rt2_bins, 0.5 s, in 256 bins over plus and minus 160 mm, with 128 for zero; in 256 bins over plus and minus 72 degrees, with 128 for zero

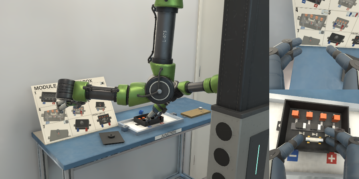R 523 -109 896, 60 0 -80, 16 -98 12, 45, tips 0 -31 146, 12 29 146, -12 32 147. L 500 402 1061, 82 -3 -58, -3 -100 0, 50, tips 0 34 146, 12 -33 146, -12 -33 147. Base. Camera -617 861 1434, 78 -58 -24, -60 -80 0

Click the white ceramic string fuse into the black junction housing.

0 128 128 127 128 128 128 184 128 133 128 128 125 128 128 123 128 128 128 128 128 128 128 154 128 128 128 128 128 128 128 128 128 128 128 128
